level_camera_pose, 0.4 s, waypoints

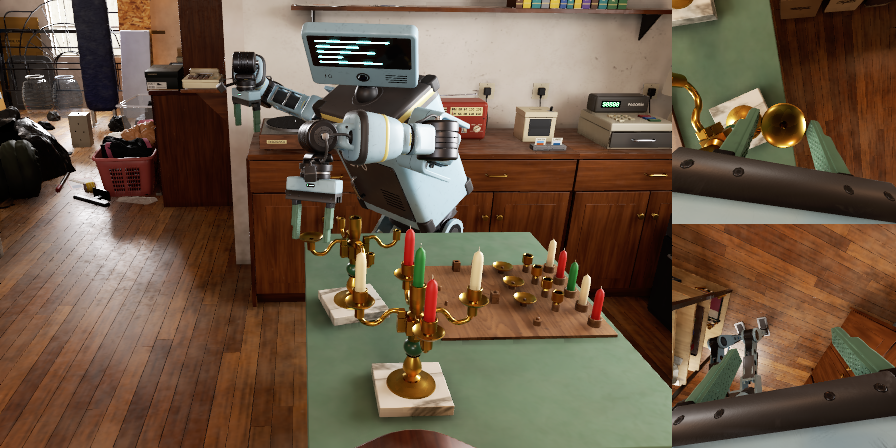R -296 468 2028, 0 100 0, -63 0 78, 110. L -46 508 1180, -6 96 -27, -95 3 32, 58. Base. Camera 702, 0 38 93, 100 -1 0
R426617757500600500437500578110 L488627545494596473405503532058 B500500500

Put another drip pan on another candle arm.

L488625544494596473405503532066
